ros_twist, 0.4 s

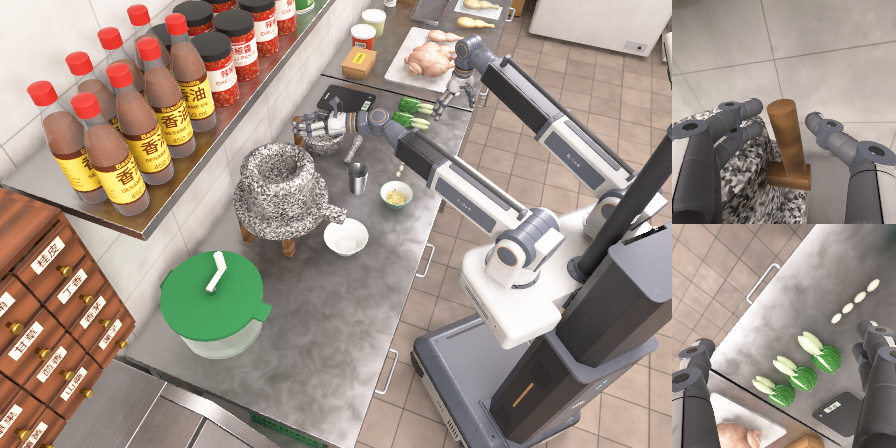R 664 -13 231, 0 0 -100, 0 100 0, 126, tips 0 -75 146, 12 74 147, -12 74 147. L 679 553 345, 51 85 -13, 82 -53 -24, 39, tips 0 29 146, 12 -27 146, -12 -27 147. Camera -446 923 1349, 57 -25 -79, -40 -92 1

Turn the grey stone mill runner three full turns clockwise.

right_twist: {linear: {x: 0.001, y: 0.000, z: -0.001}, angular: {x: 0.00, y: 0.00, z: 0.00}}
right_gripper: {position: 0.126}
right_thumb: {thumb_x: 0.000, thumb_y: 0.000, thumb_z: 0.000}
right_index: {index_x: 0.000, index_y: 0.000, index_z: 0.000}
right_middle: {middle_x: 0.000, middle_y: 0.000, middle_z: 0.000}
left_twist: {linear: {x: 0.040, y: 0.066, z: -0.002}, angular: {x: 0.00, y: 0.00, z: 0.00}}
left_gripper: {position: 0.024}
left_thumb: {thumb_x: 0.000, thumb_y: -0.013, thumb_z: 0.000}
left_index: {index_x: 0.000, index_y: 0.009, index_z: 0.000}
left_middle: {middle_x: 0.000, middle_y: 0.013, middle_z: 0.000}
